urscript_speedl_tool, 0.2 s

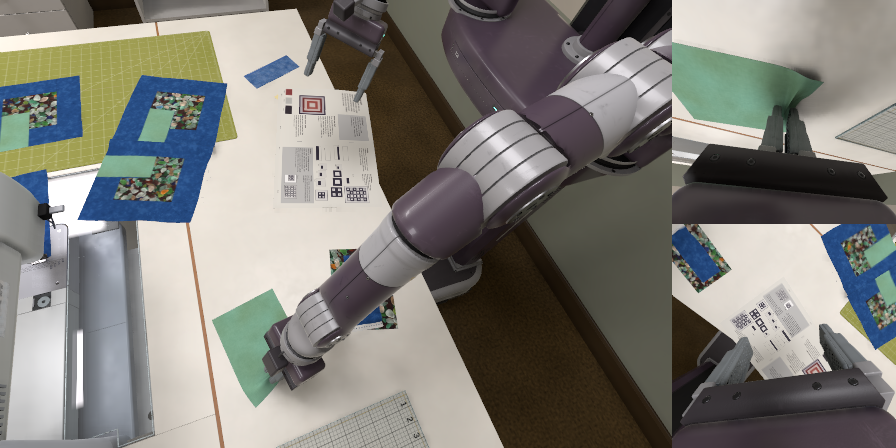R 38 433 548, -30 91 -28, -91 -18 37, 94. L -46 658 62, -33 92 -21, 53 0 -85, 10. Camera 676, 8 87 48, 100 -9 0

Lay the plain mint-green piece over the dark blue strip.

speedl(in_tool([0.000, 0.000, 0.000, 0.00, 0.00, 0.00]), a=5) # right
rq_move(0) # right
speedl(in_tool([-0.016, -0.005, -0.033, 0.00, 0.01, 0.02]), a=5) # left
rq_move(242) # left
